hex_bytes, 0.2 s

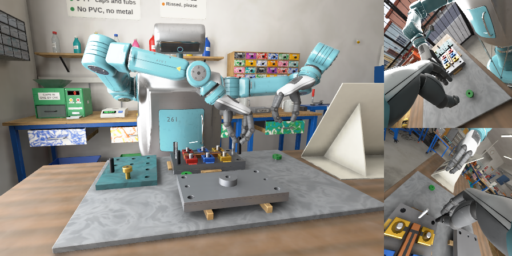R 138 152 598, 8 100 0, 99 -8 -8, 2, tips 16 38 124, 24 55 125, 6 56 125. L 307 101 671, 0 100 0, 96 0 26, 41, tips 15 -18 124, 23 -74 126, 7 -74 125. Base. Camera 1136, 0 19 98, 100 0 0

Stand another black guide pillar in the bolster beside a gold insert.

801801810800800800FFF800800800800800800800800800800800800800800800930800800800800800800800800800800800800
